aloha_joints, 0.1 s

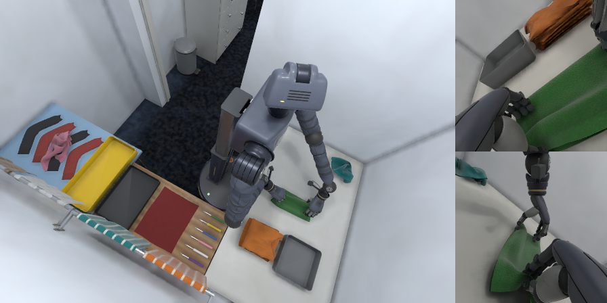R joints 13 28 -87 96 -46 -70 102, 346 -54 825, 34 3 -94, 94 6 34, 1, tips 13 37 124, 22 53 126, 4 53 128, -13 47 122, -28 49 110. L joints 42 3 -62 36 85 -46 -76, 535 -19 808, 0 -3 -100, -13 99 -3, 62, tips 15 -8 124, 21 -85 126, 4 -85 125, -13 -86 122, -28 -88 109. Torso joints 890. Base. Camera 48 -497 2085, -10 38 -92, 85 51 12
[0.728, 0.051, -1.076, 0.624, 1.480, -0.796, -1.331, 0.64, 0.015, -0.008, 0.124, 0.021, -0.085, 0.126, 0.004, -0.085, 0.125, -0.013, -0.086, 0.122, -0.028, -0.088, 0.109, 0.228, 0.485, -1.526, 1.683, -0.803, -1.218, 1.775, 0.01, 0.013, 0.037, 0.124, 0.022, 0.053, 0.126, 0.004, 0.053, 0.128, -0.013, 0.047, 0.122, -0.028, 0.049, 0.110, 0.890, 0.000, 0.000, 0.000]

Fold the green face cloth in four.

[0.728, 0.043, -1.072, 0.605, 1.484, -0.795, -1.346, 0.65, 0.015, -0.008, 0.124, 0.021, -0.085, 0.126, 0.004, -0.085, 0.125, -0.013, -0.086, 0.122, -0.028, -0.088, 0.109, 0.228, 0.485, -1.526, 1.683, -0.803, -1.218, 1.776, 0.00, 0.023, 0.082, 0.096, 0.018, 0.025, 0.111, 0.005, 0.034, 0.117, -0.013, 0.047, 0.122, -0.028, 0.049, 0.110, 0.890, 0.000, 0.000, 0.000]
